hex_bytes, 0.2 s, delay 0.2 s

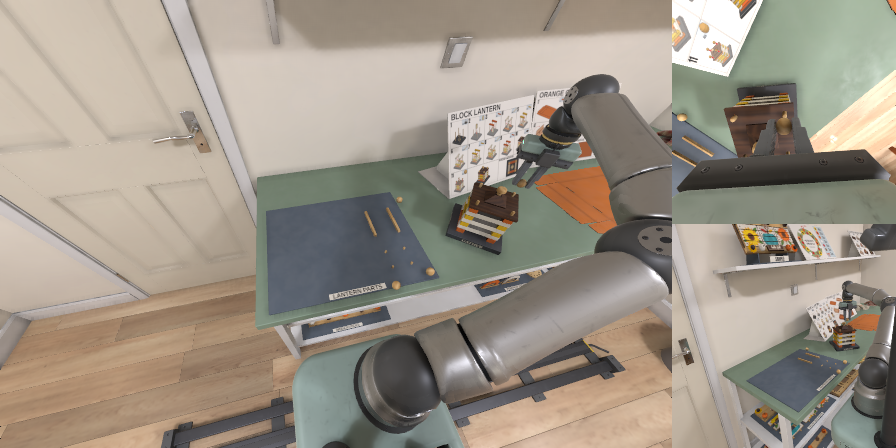R 530 401 508, 1 100 0, 88 0 -47, 22. Base. Camera 588, 0 75 66, 100 0 0

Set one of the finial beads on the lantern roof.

7FF7FD87F800800800FFF800800800
